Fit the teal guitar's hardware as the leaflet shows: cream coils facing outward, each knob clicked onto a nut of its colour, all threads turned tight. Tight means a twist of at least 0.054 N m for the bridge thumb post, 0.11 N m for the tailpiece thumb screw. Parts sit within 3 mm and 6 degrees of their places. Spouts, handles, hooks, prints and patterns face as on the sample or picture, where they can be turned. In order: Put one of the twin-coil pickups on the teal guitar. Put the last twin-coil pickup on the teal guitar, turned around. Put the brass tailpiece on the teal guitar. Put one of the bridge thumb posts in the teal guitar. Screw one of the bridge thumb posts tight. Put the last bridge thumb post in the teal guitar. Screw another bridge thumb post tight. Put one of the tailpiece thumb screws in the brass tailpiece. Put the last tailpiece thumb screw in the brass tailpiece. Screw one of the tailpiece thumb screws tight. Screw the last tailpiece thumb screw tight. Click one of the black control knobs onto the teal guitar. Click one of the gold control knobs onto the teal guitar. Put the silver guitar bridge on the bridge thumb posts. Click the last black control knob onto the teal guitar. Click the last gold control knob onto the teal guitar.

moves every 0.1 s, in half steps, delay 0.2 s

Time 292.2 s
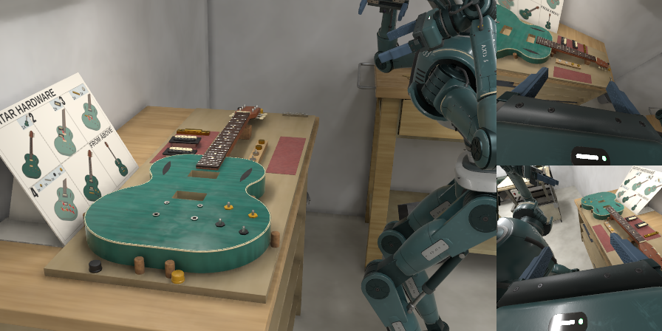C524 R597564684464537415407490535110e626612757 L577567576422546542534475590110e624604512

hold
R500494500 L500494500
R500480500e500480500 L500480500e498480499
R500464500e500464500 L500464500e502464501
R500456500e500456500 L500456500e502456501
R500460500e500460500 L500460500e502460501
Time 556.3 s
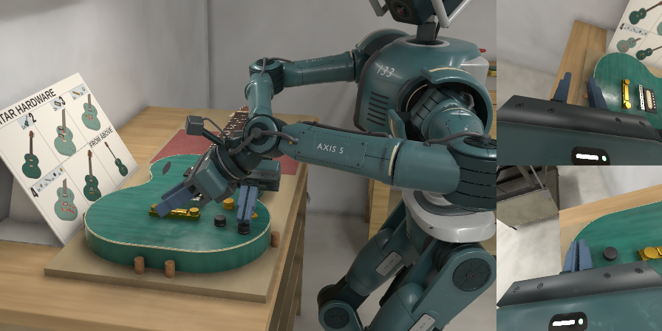C524 R498634484486557419402501518004e509592603 L462609456421560512515499599031e573576416

R500490500
hold
hold
R500502500
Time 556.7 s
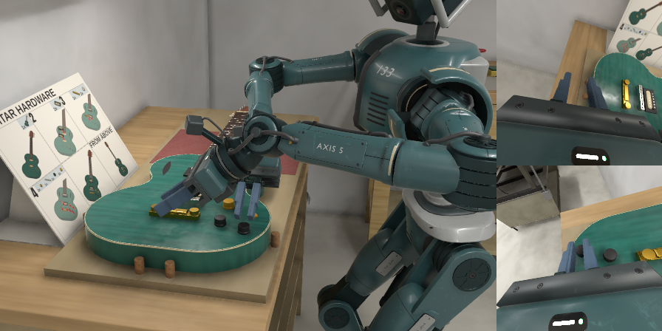C524 R498632484486556419402501518015e509591604 L462609456421560513515499599031e573576416

hold
R500504500
R499512497
R500522496
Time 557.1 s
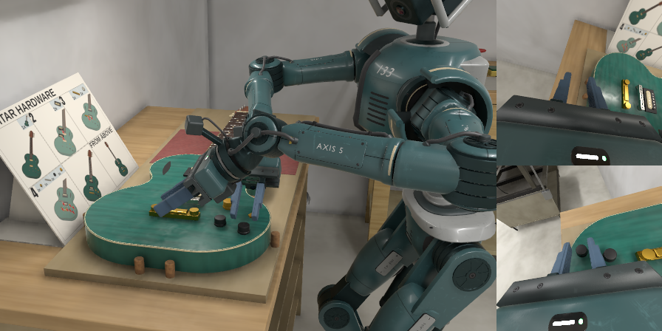C524 R498632484486556419402501518031e509591604 L462609456421560513515499599031e573576416

R500522496
R501516498
R500508500
hold
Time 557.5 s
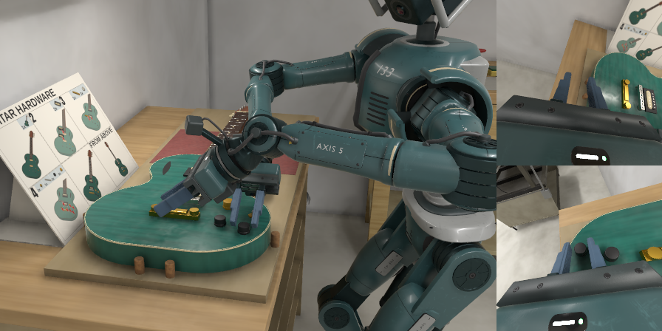C524 R498635483486556419402501518031e510593603 L462609456421560513515499599031e573576416

hold
R499500502500500500469
hold
R500500500
hold
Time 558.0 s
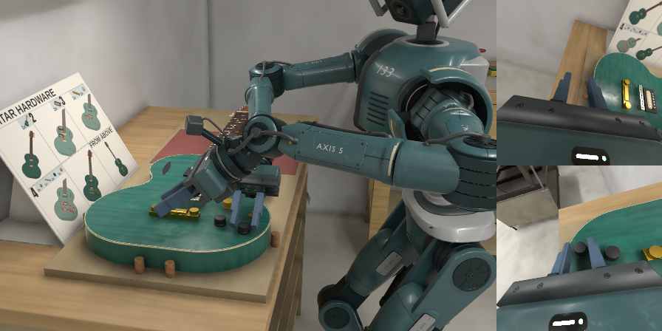C524 R498636483486556419402501518027e510594603 L462609456421560513515499599031e573576416

hold
hold
R500498500
R500494500
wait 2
R500494500500500500510
R500494500499500502509
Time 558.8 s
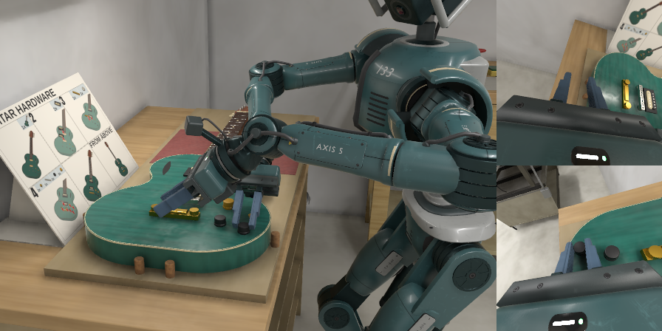C524 R498636483486557419402501518022e510594603 L462609456421560513515499599031e573576416

hold
hold
hold
hold
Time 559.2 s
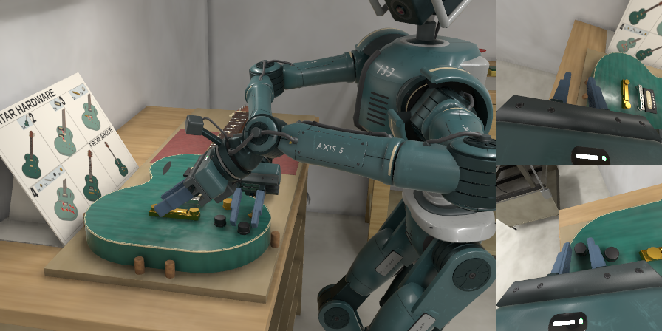C524 R498635483486556419402501517031e510593603 L462609456421560513515499599031e573576416

R500484500
R501470503
R497466521500502500500e497474521
R493472543501506498500e497476539
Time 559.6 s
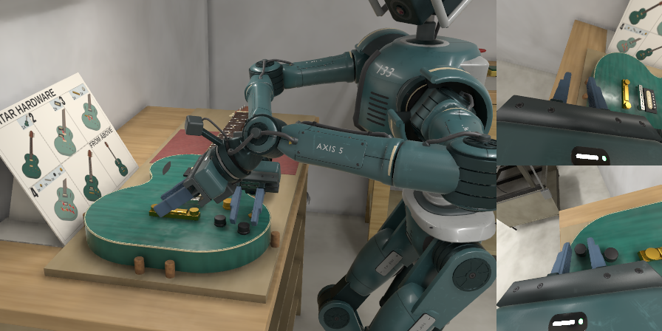C524 R498633483486556419402501518031e510593603 L462609456421560513515499599031e573576416

R486474571501510498500e500482564
R483478592500512500505e507490588
R480480603500512500500e514488600
R482484607500512500500e522486599
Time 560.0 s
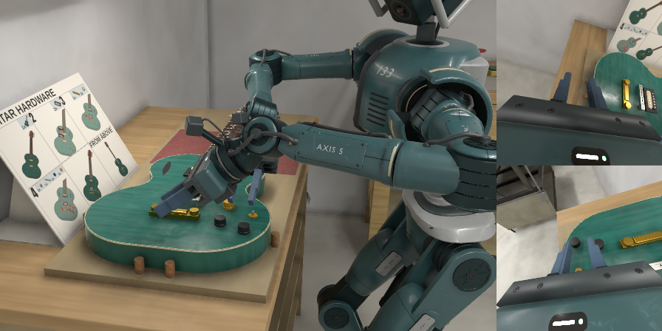C524 R495627495482557420403501523031e509588612 L462609456421560513515499599031e573577416

R485488606500514500500
R485488606500514500500
R484490608501514498500
R486492609501512498500e551486588
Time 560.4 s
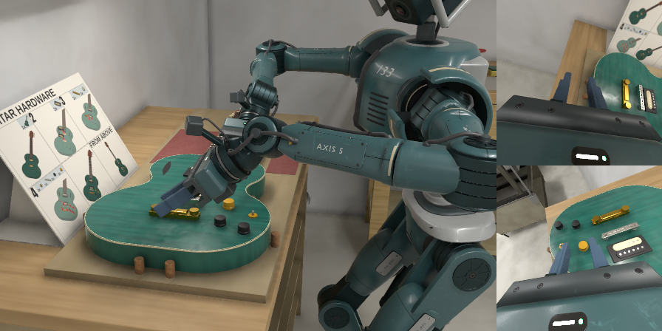C524 R492623519473557422406501533036e514586634 L462609456421560513515499599031e573576416

R489492608500512500500e558480587
R490494608500514500500
R491496607501514498500
R491492607502514501500
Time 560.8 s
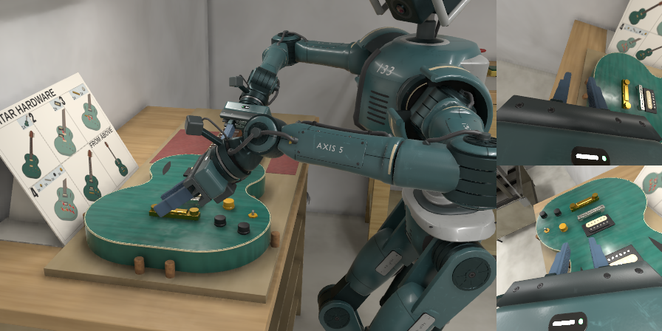C524 R489622543466557425409501542036e525583654 L462609456421560513515499599031e573576416

R494494610502514501500e584488566 Le500500500
R497496609501514498500e589492560
R498498607501514498500e591496550
R497498609500514500500
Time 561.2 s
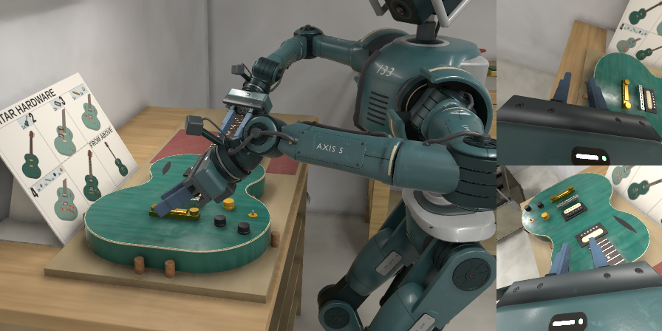C524 R487620567458557430415501552036e543582670 L462609456421560513515499599031e573576416

R499498608500514500500
R501500609500514500500
R501500609500514500500
R504502608501514498500
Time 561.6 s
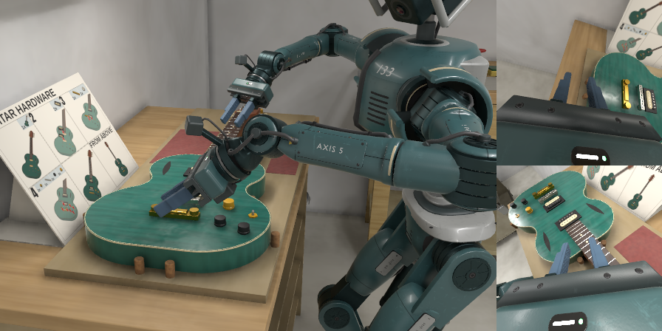C524 R487620591451558435421501561036e563582680 L462609456421560513515499599031e573576416

R506502609503514499500
R508502610502514501500
R508504608500514500500
R511504607500514500500e564506495
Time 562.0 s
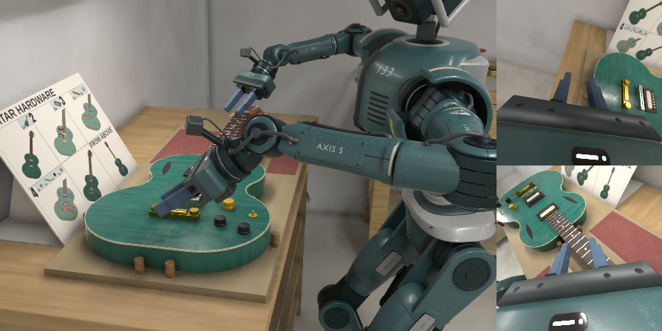C524 R488620615444558441428501569036e582583684 L462609456421560513515499599031e573576416

R513506608500514500500e558510494 Le500496500
R513506608500514500500e550510493
R513508608500514500500
R516512607503514499500
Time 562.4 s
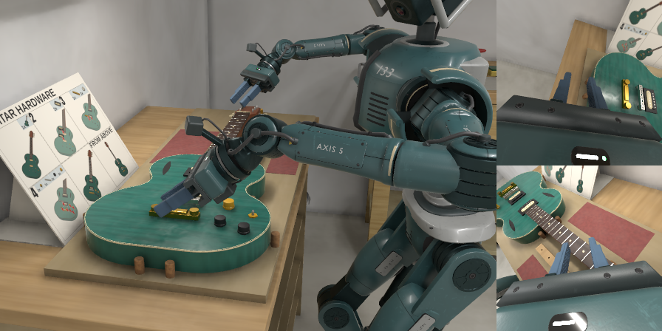C524 R490621639438558447436501577036e597584683 L462609456421560513515499599031e573576416

R518512606503514499500
R520512607500516500500
R522516608500516500500e523512493
R523518606500514500500e513516495
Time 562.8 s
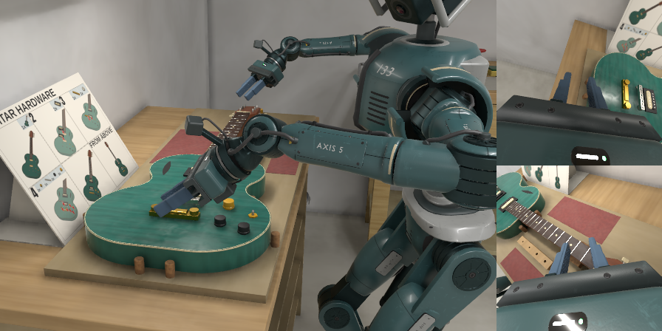C524 R494623663433559455444500583036e605585682 L462609456421560513515499599031e573576416

R522520603500514500500
R524522602500514500500
R527530601501514498500
R526534599503514499500
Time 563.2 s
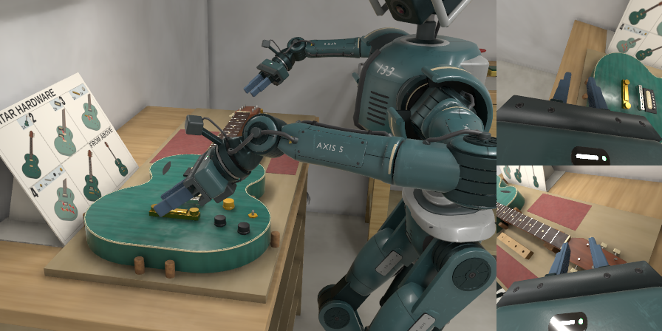C524 R499627686428558462454500589036e608587681 L462609456421560513515499599031e573576416

R524544593502514501500
R522552584500512500500
R516552559500508500500
R510546534500506500500e486514502
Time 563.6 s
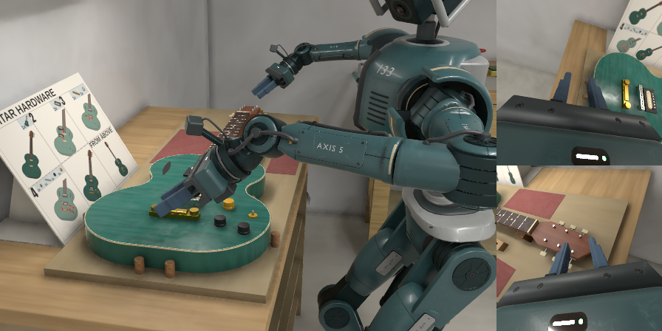C524 R505636707425559470463500593036e607588681 L462609456421560513515499599031e573576416

R506534516
R501520507
R499510502
hold
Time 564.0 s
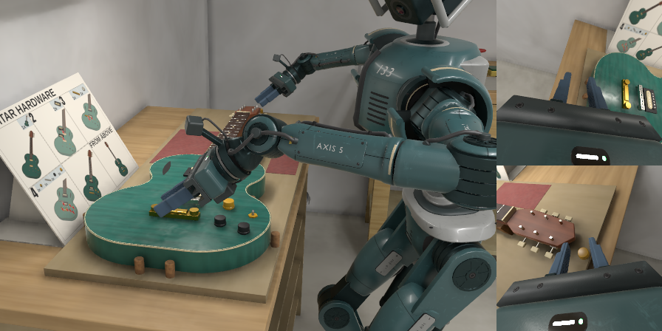C524 R507644714424559472466500594036e603590682 L462609456421560513515499599031e573576416

hold
hold
R500502500
hold
R500510500
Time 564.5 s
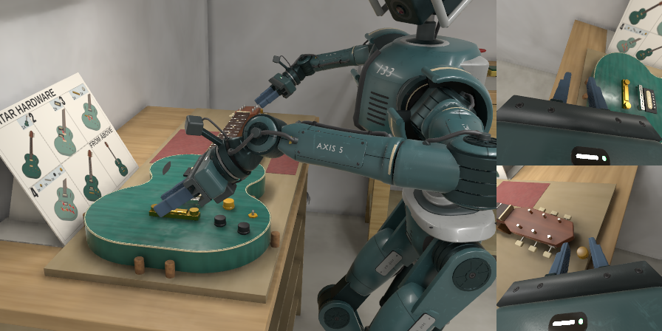C524 R506645714424559473466500594036e602590682 L462609456421560513515499599031e573576416

R499520502
R499524502
R500522500
R502516501
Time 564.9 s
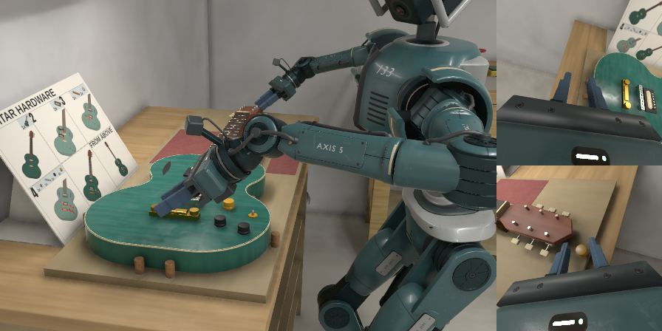C524 R506648714424559472466500594036e601591682 L462609456421560513515499599031e573576416

R500508500
R500504500
hold
hold
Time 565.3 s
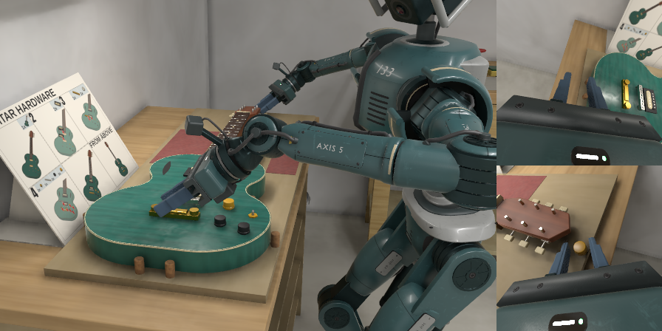C524 R507651714424559473466500594036e600591682 L462609456421560513515499599031e573576416

R500500500500500500464
hold
hold
hold
hold
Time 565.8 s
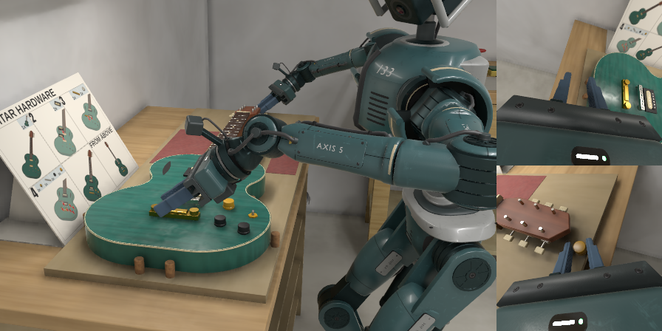C524 R507651715424559473466500594026e600591682 L462609456421560513515499599031e573576416

hold
R501482498
R499460493
R495440478501498498500
R487426458500494500500
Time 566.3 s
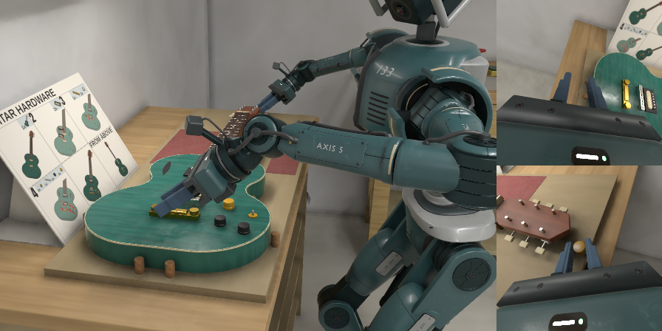C524 R507650714424559473466500594023e601591682 L462609456421560512515499599031e573576416

R480426435500490500500
R477436418500488500500e520492496
R476448407500486500500e515498496
R474456401499484502500e508500497
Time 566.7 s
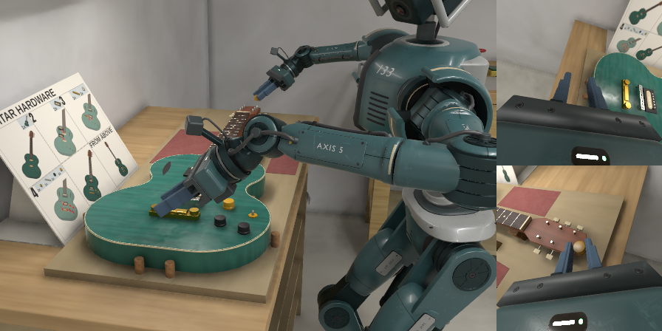C524 R504635705425559470462500593023e607588681 L462609456421560512515499599031e573576416

R474464397497484501500
R475470395498484499500
R477476394500484500500
R480480393499484502500
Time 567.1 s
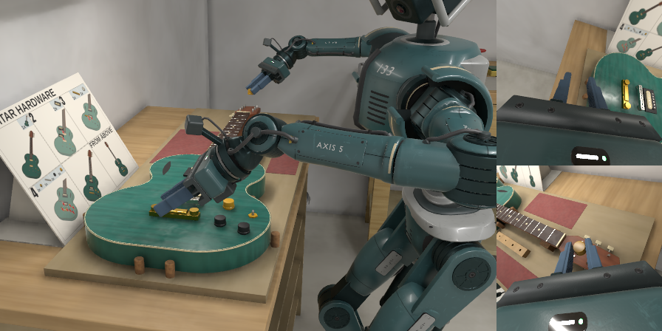C524 R498625684429559462453500588023e609587681 L462609456421560512515499599031e573575416

R481482391500484500500
R482484389500484500500e472498507
R484488390498484499500e468502507
R485490391497484501500
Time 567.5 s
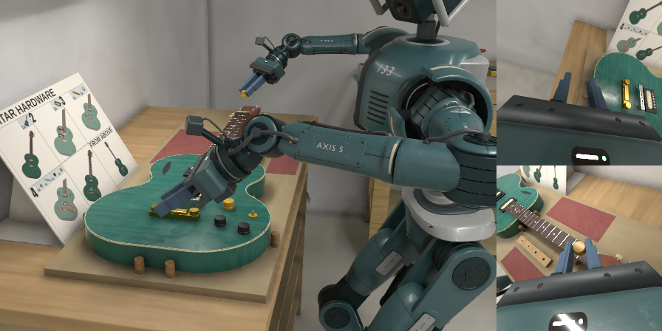C524 R494620660434559454443500582023e605584682 L462609456421560512515499599031e573575416

R488492390500484500500
R491494389500484500500
R492496387500484500500
R493496388500484500500
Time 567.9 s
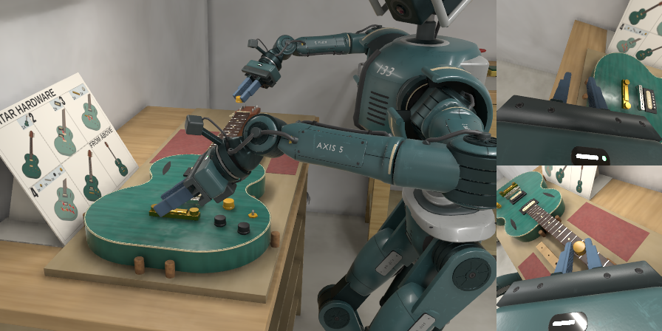C524 R491619639439559446434501575023e597584683 L462609456421560512515499599031e573576416

R495498389500484500500
R495500389499484502500
R498502388498484499500
R502502388498484499500
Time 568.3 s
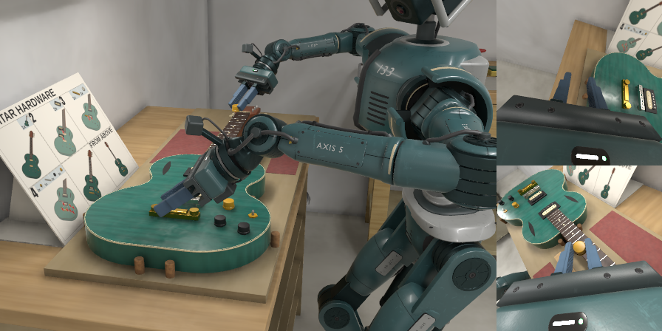C524 R489618611447559439424501566023e583582684 L462609456421560512515499599031e573576416

R501502390500484500500e411492478 Le500502500
R504504389500484500500e405488468
R506506390499484502500
R508508391499486502500
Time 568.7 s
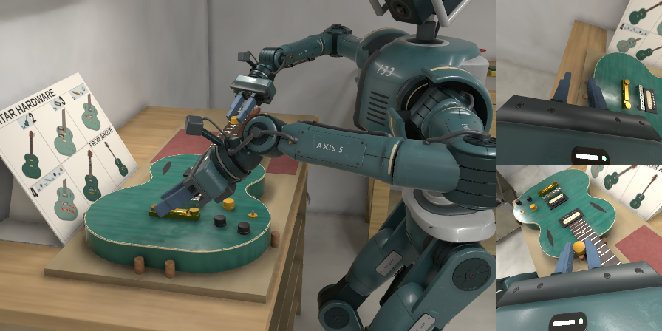C524 R489618586455558432417501556023e564582681 L462609456421560512515499599031e573576416

R510508392500486500500
R510508390500484500500
R513510389500484500500e414504430
R514512391500486500500e419504424
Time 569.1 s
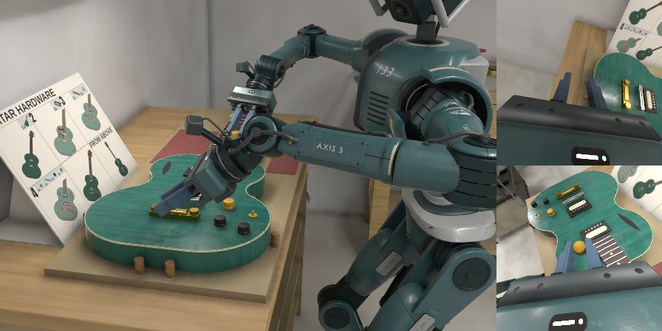C524 R491620562463558427411501546023e543582670 L462609456421560512515499599031e573576416

R516514392500486500500e428510419 Le500500500
R518516393500486500500e436518412
R518516391500486500500e443518411
R520518392499486502500e451516408
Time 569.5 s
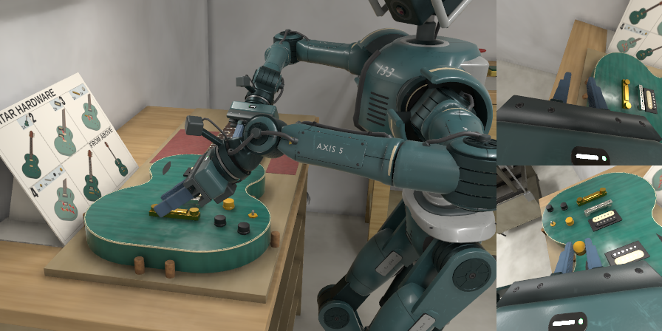C524 R494622538472558423406501535023e525583653 L462609456421560512515499599031e573576416

R520524397499486502500
R520526403500486500500
R517526422498488499500
R512526446500492500500
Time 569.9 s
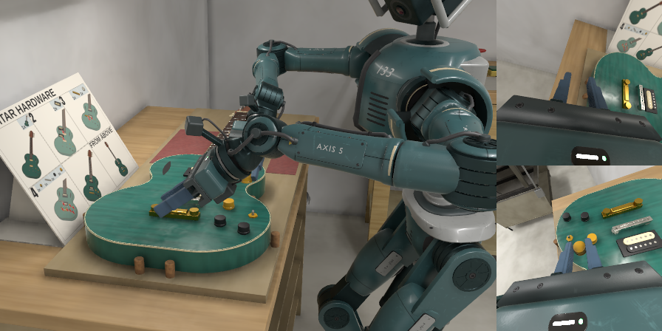C524 R498626517479558421403501526023e514587633 L462609456421560512515499599031e573576416

R507520470500496500500
R504514486
R500510496
hold
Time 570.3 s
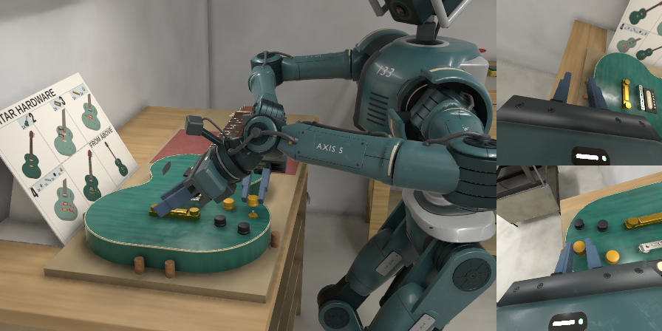C524 R502632501486558419402501518023e511592620 L462609456421560512515499599031e573576416

hold
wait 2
R499506502
R499512502e500498500
R499516502e501504498
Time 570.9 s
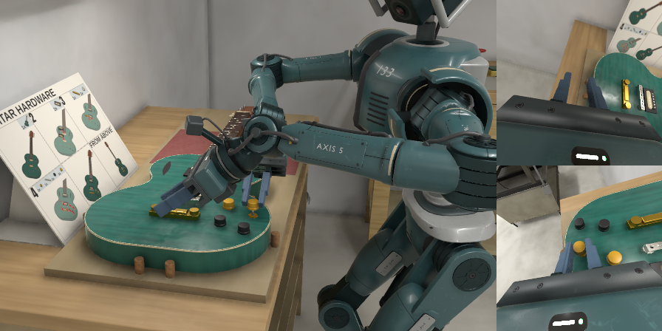C524 R502633500486557419402501518023e511593620 L462609456421560513515499599031e573576416

R500514500e502510501
R500514500e502512501
R500510500e501508498
Re500502500
